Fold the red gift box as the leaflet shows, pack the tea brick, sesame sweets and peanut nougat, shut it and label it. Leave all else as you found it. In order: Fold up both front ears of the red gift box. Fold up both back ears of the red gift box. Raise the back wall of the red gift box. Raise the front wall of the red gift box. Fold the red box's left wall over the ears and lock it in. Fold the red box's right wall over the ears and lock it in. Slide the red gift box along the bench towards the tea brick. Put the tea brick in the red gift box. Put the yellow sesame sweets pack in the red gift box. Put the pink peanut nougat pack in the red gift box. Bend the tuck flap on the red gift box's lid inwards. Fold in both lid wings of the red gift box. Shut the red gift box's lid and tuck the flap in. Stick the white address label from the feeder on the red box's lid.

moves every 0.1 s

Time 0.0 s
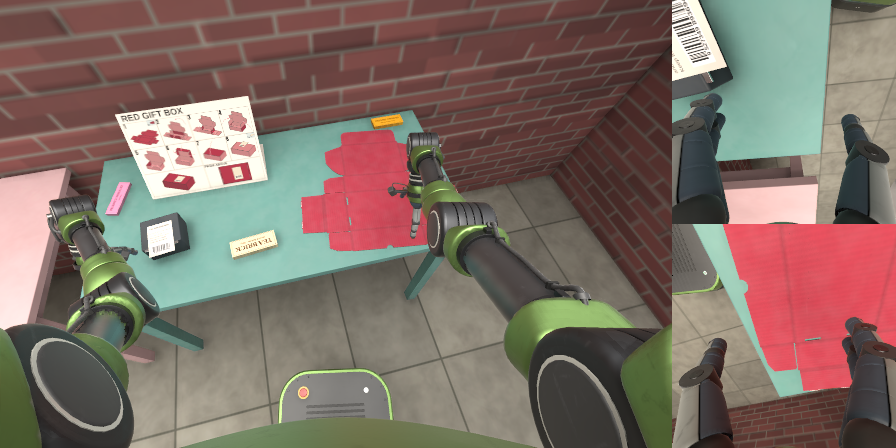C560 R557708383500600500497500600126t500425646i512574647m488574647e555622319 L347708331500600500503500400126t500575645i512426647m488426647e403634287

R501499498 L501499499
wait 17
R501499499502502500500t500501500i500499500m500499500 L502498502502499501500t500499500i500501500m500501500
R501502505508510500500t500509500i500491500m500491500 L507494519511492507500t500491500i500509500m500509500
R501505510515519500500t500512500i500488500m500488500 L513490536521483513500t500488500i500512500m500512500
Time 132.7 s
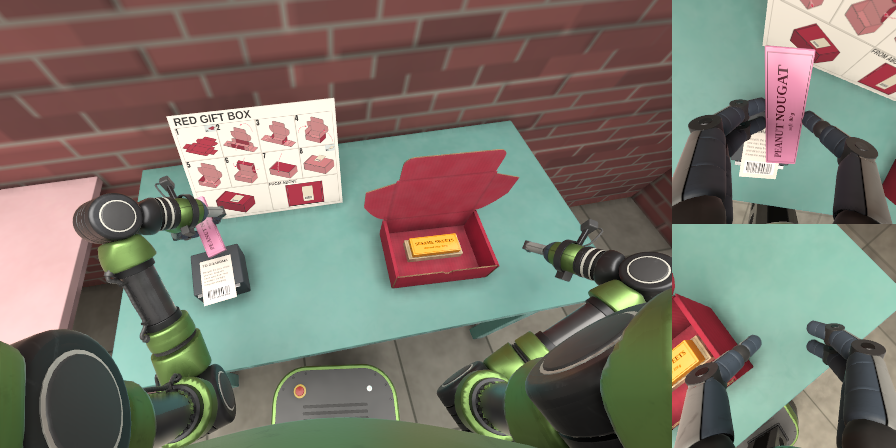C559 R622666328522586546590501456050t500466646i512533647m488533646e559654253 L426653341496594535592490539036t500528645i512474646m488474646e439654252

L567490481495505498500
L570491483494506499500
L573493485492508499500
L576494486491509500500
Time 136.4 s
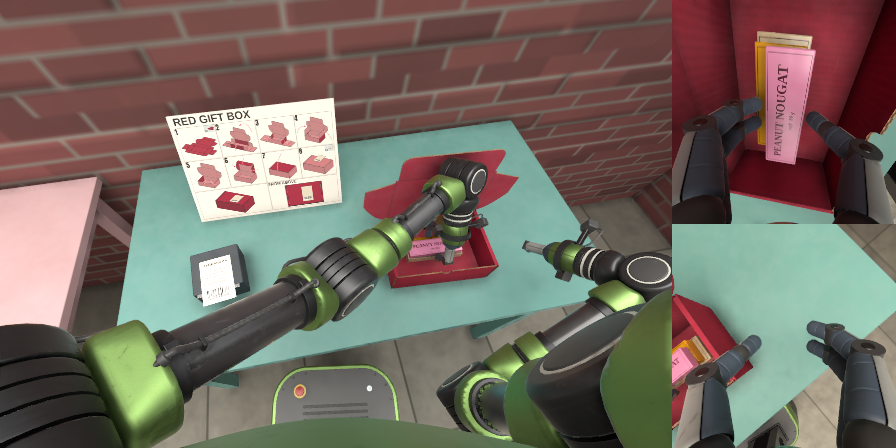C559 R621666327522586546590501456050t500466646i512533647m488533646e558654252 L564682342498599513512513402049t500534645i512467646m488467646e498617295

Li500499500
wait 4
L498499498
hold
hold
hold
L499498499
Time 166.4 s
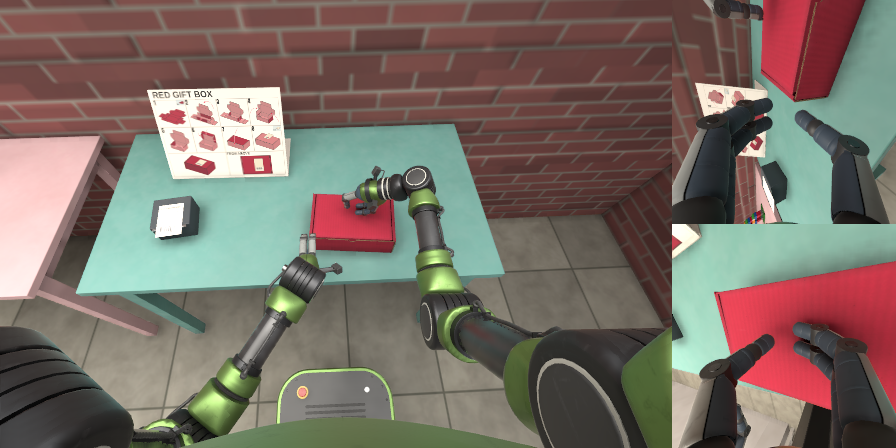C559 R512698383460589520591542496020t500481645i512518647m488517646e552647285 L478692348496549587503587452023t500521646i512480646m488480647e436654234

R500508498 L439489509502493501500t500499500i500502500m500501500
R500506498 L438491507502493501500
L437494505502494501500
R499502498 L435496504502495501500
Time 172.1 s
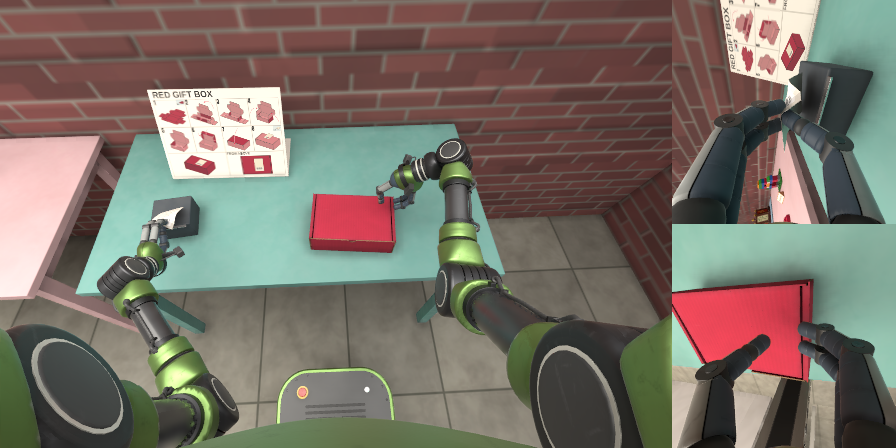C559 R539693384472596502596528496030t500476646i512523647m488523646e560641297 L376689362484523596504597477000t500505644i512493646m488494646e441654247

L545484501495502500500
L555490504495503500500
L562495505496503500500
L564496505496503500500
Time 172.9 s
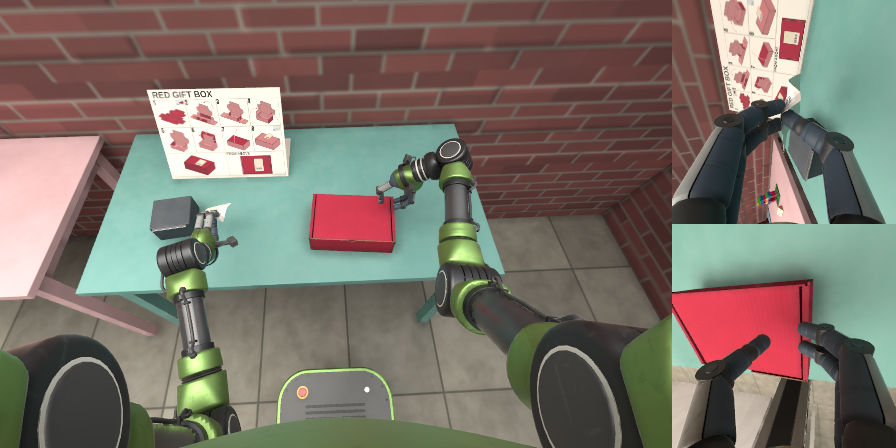C559 R539693384472596502596528496030t500476646i512523647m488523646e560641297 L416684365489535593503594465000t500505644i512493646m488494646e445654236

L564497505496504500500
L564496505495504500500
L564496505495504499500t500494497i500508496m500506497
L564496505495503499500t500492497i500509496m500507497
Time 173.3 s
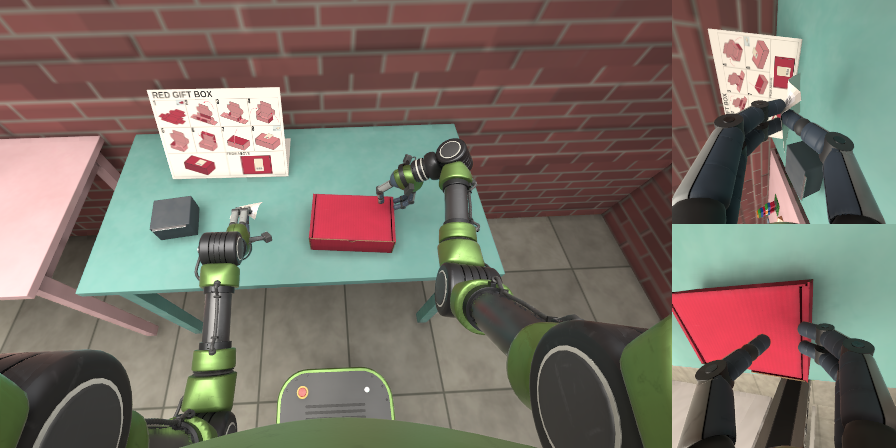C559 R539693384472596502596528496030t500476646i512523647m488523646e560641297 L438683367493540591502592460000t500506644i512493646m488494646e442654236

L565497505495503499500t500494497i500508496m500506497
L565497505496503499500t500495498i500506497m500505498
L565497505496504499500
L564496505495504500500
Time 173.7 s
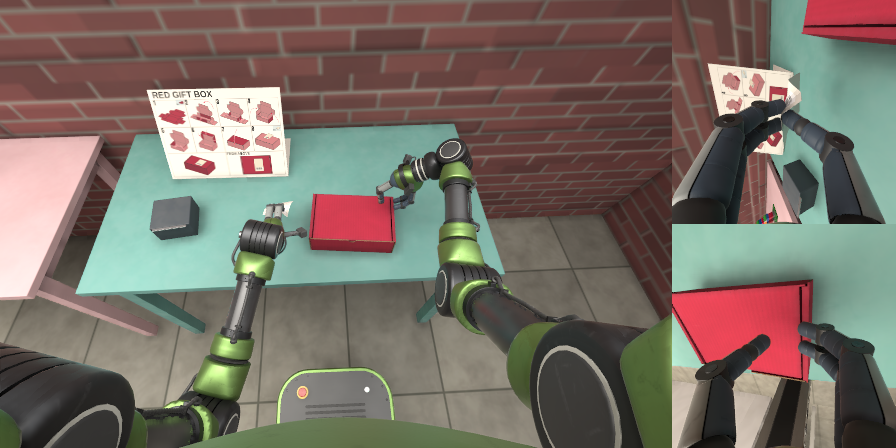C559 R539693384472596502596528496030t500476646i512523647m488523646e560641297 L461683368496545589501589455000t500506644i512493646m488494646e442654243

L564496505495503500500
L564496505495503500500
L564497505495503499500
L564496505495503499500i500507497m500506497
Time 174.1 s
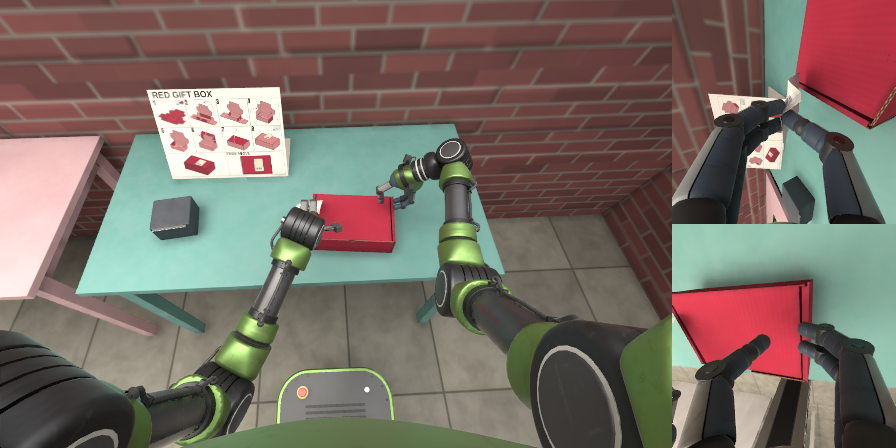C560 R539693384472596502596528496030t500476646i512523647m488523646e559641296 L483682370499550587499587450000t500506644i512493646m488494646e447654254

L564496505495503499500
L564496505495503499500
L564496505495504499500
L560496504496503499500
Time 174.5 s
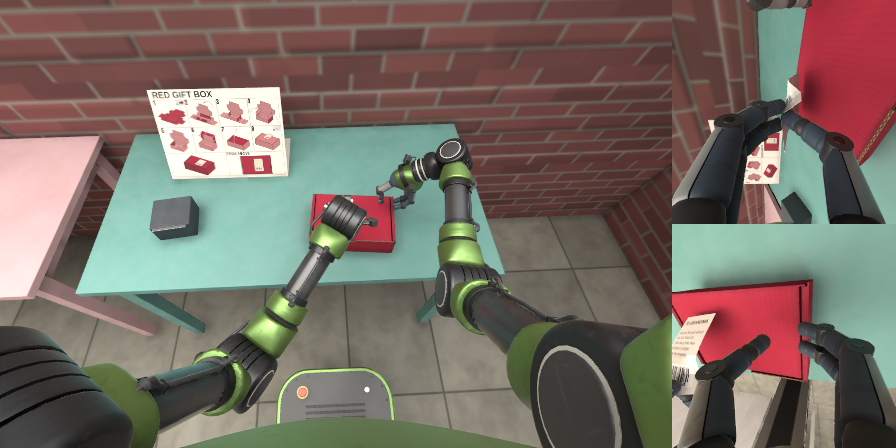C560 R539693384472596502596528496030t500476646i512523647m488523646e559641296 L503681372501554584499584446000t500506644i512493646m488494646e457651265

L542497502497503500500
hold
hold
L499499499500500499500
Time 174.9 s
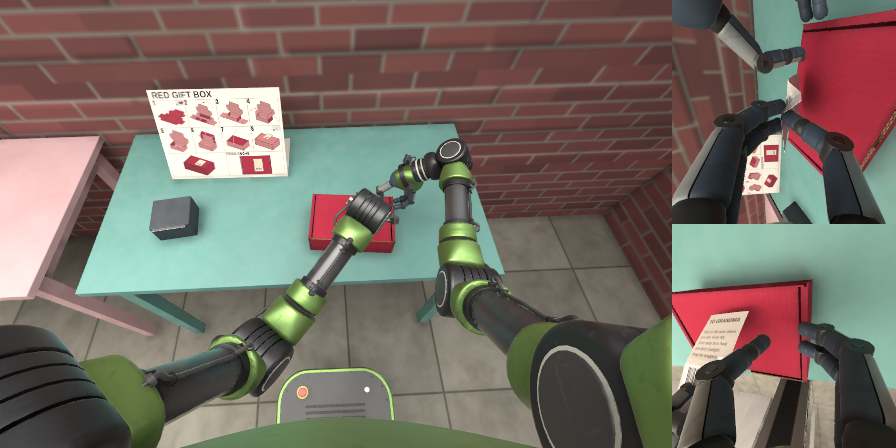C560 R539693384472596502596528496030t500476646i512523647m488523646e559641296 L517680373504557582497582443000t500506644i512493646m488494646e462648270

hold
hold
L500502500501503502500
L501504500502505504500
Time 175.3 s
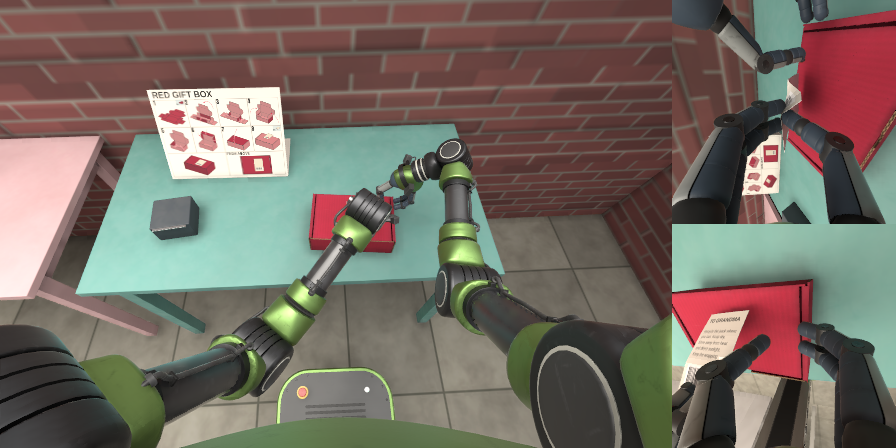C560 R539693384472596502596528496030t500476646i512523647m488523646e559641296 L517680373504557582497582443000t500506644i512493646m488494646e463648270

L502506500503507506500
L502506499503507506500
L501507499503506505500
L501508498502504503500
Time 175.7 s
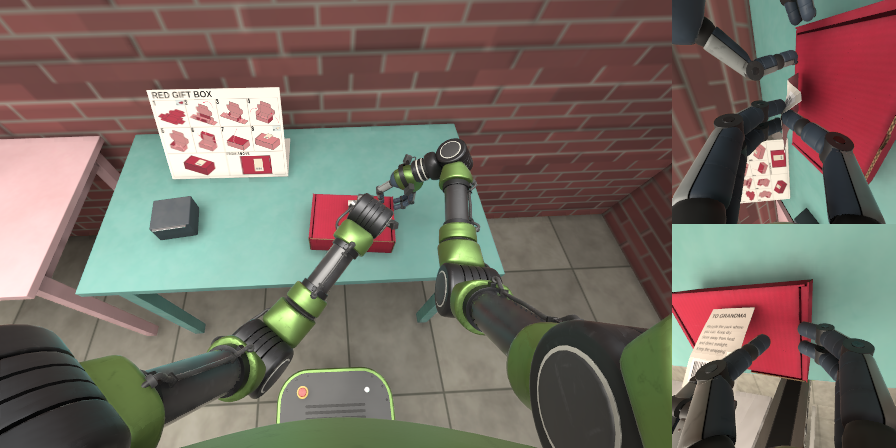C560 R539693384472596502596528496030t500476646i512523647m488523646e559641296 L518683373507555583487583447000t500506644i512493646m488494646e462649269

L500510495
L499513492500499499500
L498515489499497497500
L498517487498496496500
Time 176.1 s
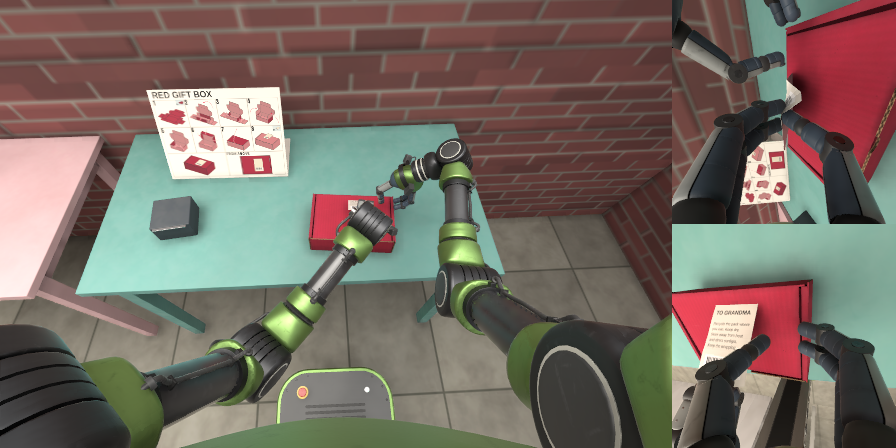C560 R539693384472596502596528496030t500476646i512523647m488523646e559641296 L518687372507554584486584447000t500506644i512493646m488494646e461649267

L498519486498495496500
L499520488498495496500
L499520490498495496500
L499518492498495496500
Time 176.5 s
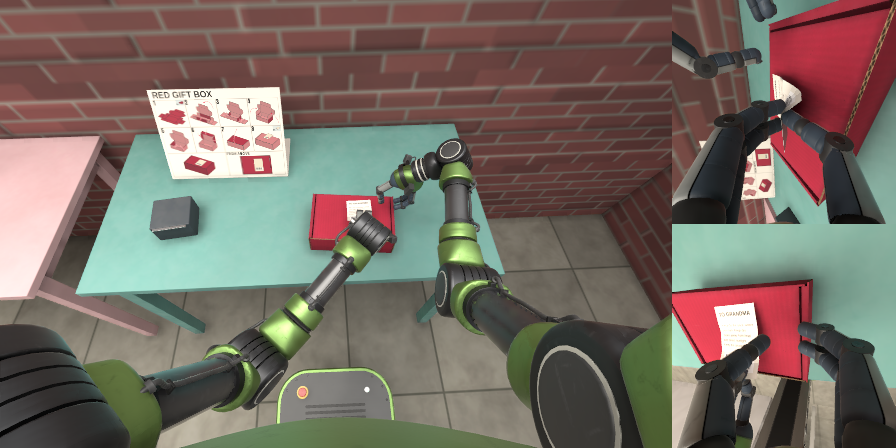C560 R539693384472596502596528496030t500476646i512523647m488523646e559641296 L518694368505556583494583444000t500506644i512493646m488494646e460650265

L499512494498497497500
hold
hold
L499500499
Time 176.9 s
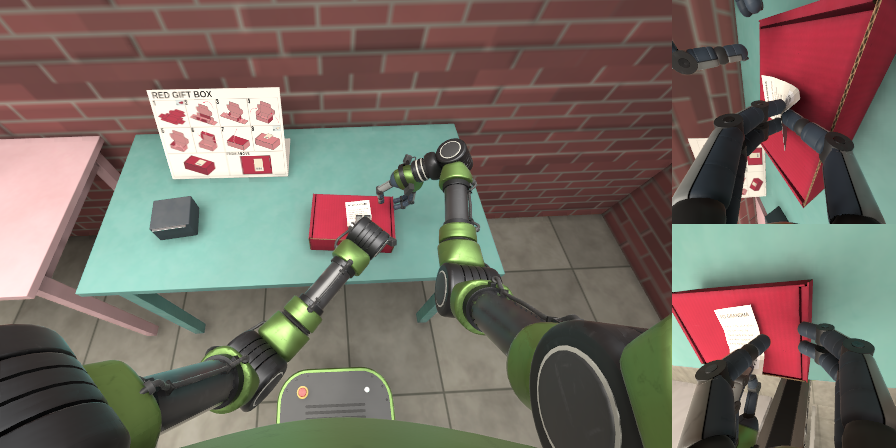C560 R539693384472596502596528496030t500476646i512523647m488523646e559641296 L518697366504557582497582443000t500506644i512493646m488494646e460650265

hold
hold
Lt500496498
hold
L499499499
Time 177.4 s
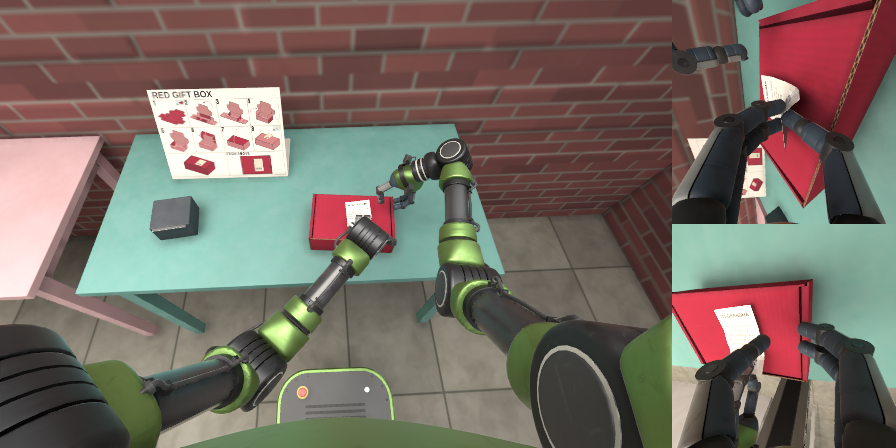C560 R539693384472596502596528496030t500476646i512523647m488523646e559641296 L517698366504557582497582443000t500506644i512493646m488494646e460650265

hold
hold
L497499498
L495498497
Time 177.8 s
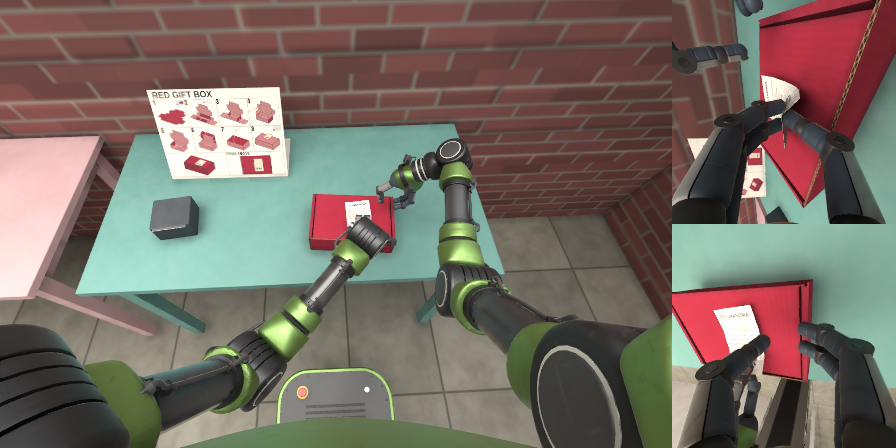C560 R539693384472596502596528496030t500476646i512523647m488523646e559641296 L517697366504558582497582443000t500506644i512494646m488494646e459651265

L494498496
L494498496
hold
hold
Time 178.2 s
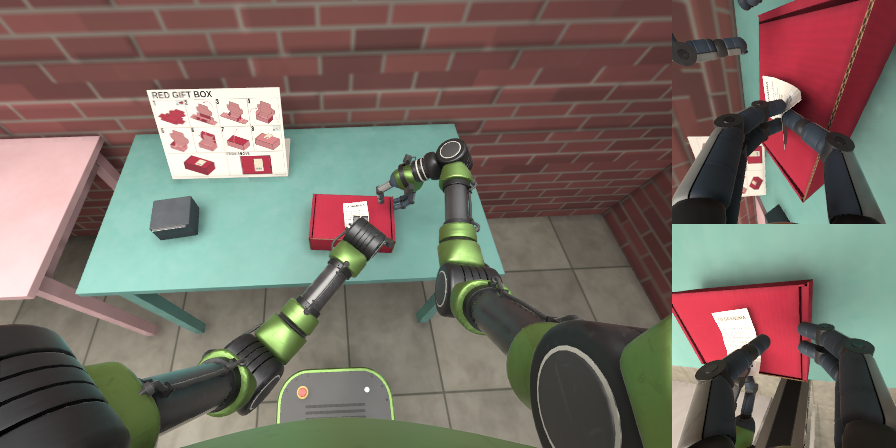C560 R539693384472596502596528496030t500476646i512523647m488523646e559641296 L516697365504558582497582443000t500506644i512494646m488494646e458651263

hold
L501499500500502500500
L502500501500504500500
L503500502500506500500
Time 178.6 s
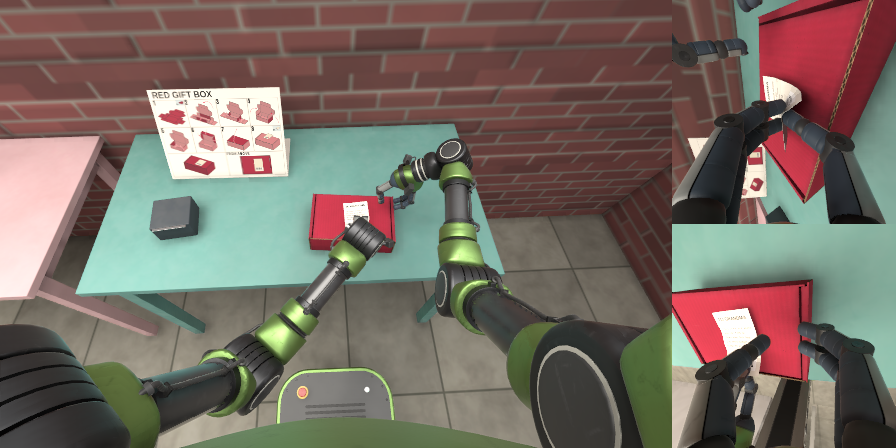C560 R539693384472596502596528496030t500476646i512523647m488523646e559641296 L516697366506558582496582443000t500506644i512494646m488494646e458651264

L502500502500506500500
L501499502500505500500
hold
hold
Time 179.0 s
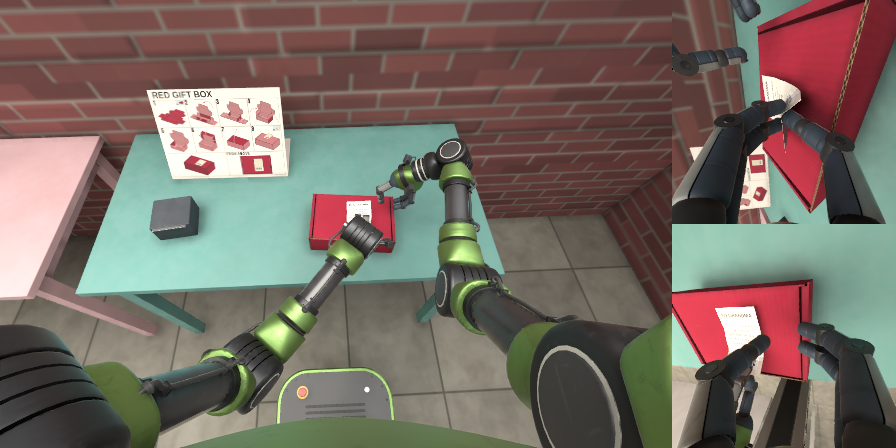C560 R539693384472596502596528496030t500476646i512523647m488523646e559641296 L517697367511558581493582443000t500506644i512494646m488494646e458651264

hold
R479502502499501493500
R460506505499501486500
R445508507499500482500
